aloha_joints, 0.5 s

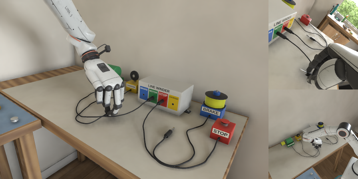R joints -10 38 91 -58 91 112, 610 -31 38, 0 0 -100, -41 -91 0, 6, tips 20 50 177, 35 77 178, 8 78 178, -14 58 82, -31 58 74. Torso joints 534. Base. Camera 28 -303 384, 88 27 -38, 31 -95 3
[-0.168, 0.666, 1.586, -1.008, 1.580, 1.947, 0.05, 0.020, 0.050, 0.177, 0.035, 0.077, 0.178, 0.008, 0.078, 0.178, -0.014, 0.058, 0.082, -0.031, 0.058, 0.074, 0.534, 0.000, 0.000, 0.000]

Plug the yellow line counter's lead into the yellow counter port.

[-0.136, 0.655, 1.543, -1.037, 1.620, 1.873, 0.00, 0.025, 0.091, 0.161, 0.030, 0.059, 0.171, 0.007, 0.061, 0.169, -0.014, 0.062, 0.079, -0.030, 0.059, 0.073, 0.534, 0.000, 0.000, 0.000]
